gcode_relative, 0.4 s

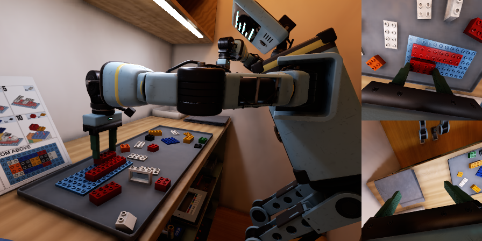R 401 -201 1126, -1 0 -100, 0 100 0, 110. L 561 512 893, 0 1 -100, -9 100 1, 57. Camera 115 890 1125, 43 -87 -22, -89 -46 6

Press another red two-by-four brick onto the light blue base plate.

T2 G91 G1 X-5.5 Y-2.3 Z-5.3 A0.0 B0.0 C0.0 S47.1
